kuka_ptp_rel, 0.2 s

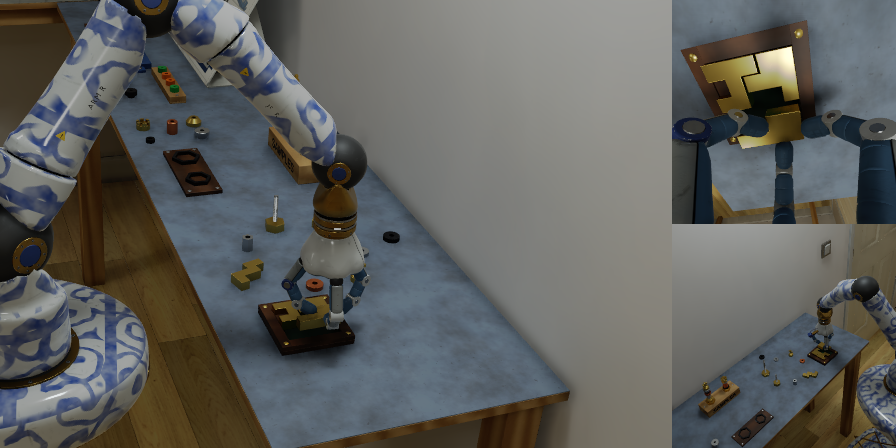R joints -36 31 -34 111 25 44 19, 486 63 38, 1 -1 -100, 86 -51 1, 26, tips 0 -25 133, 22 14 132, -10 6 132. Torso joints 525. Base. Camera 194 -1118 881, 21 85 -49, 98 -19 8

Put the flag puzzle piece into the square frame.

PTP_REL {A1 -0.13, A2 0.37, A3 0.24, A4 0.35, A5 0.06, A6 -0.97, A7 -0.11}
GRIP(11.2)
